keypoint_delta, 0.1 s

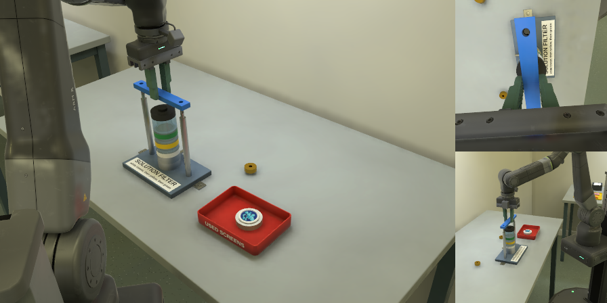R -168 458 952, 0 100 0, -70 0 -71, 23. Camera 668, -2 55 84, 100 4 0

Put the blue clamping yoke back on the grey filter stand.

R500505499485499485516499516
